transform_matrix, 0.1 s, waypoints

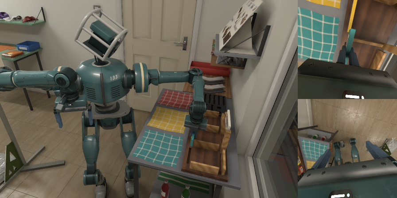R 403 -105 1101, 0 0 -100, 0 -100 0, 110. L 319 469 889, -18 8 -98, 46 89 -2, 11. Base. Camera 1103 71 1629, -84 15 -52, 17 99 2
right matrix: 1.000 0.000 0.001 0.403 0.000 -1.000 0.000 -0.105 0.001 0.000 -1.000 1.101; gripper: 0.110
left matrix: -0.871 0.458 -0.181 0.319 0.452 0.889 0.075 0.469 0.195 -0.016 -0.981 0.889; gripper: 0.011
base: 0.000 0.000 0.000

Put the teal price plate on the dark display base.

right matrix: 1.000 0.000 0.000 0.403 0.000 -1.000 0.000 -0.105 0.000 0.000 -1.000 1.101
left matrix: -0.875 0.449 -0.180 0.356 0.440 0.893 0.091 0.452 0.201 0.000 -0.979 0.879; gripper: 0.000
